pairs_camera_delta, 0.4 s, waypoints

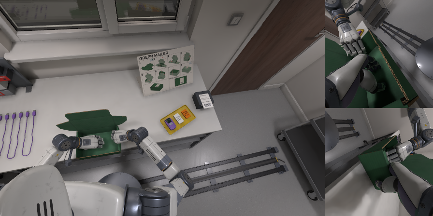R -265 177 1014, -27 -6 96, -92 30 -24, 3, tips 16 49 122, 21 69 124, 5 66 124, -13 65 121, -27 69 109. L -415 240 987, -13 33 93, -98 10 -17, 46, tips 13 -16 124, 21 -75 124, 4 -79 125, -12 -80 122, -27 -82 109. Base. Camera 1793, 12 -43 -89

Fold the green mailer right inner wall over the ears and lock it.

R: position x=-4 y=-4 z=-3 rotation rx=+6.5 ry=+1.6 rz=+1.5 grip=-3 thumb thumb_x=+0 thumb_y=+15 thumb_z=-7 index index_x=+0 index_y=-6 index_z=-1 middle middle_x=+0 middle_y=-7 middle_z=-2 ring ring_x=+0 ring_y=-1 ring_z=+0 little little_x=+0 little_y=-1 little_z=+0 | L: position x=-3 y=+5 z=+8 rotation rx=-0.2 ry=-0.2 rz=+0.1 grip=+2 thumb thumb_x=+2 thumb_y=+1 thumb_z=+0 index index_x=+0 index_y=-3 index_z=+0 middle middle_x=+0 middle_y=+0 middle_z=+0 ring ring_x=+0 ring_y=-1 ring_z=+0 little little_x=+0 little_y=+0 little_z=-1 | base forward=+0 left=+0 turn_left=+0.0
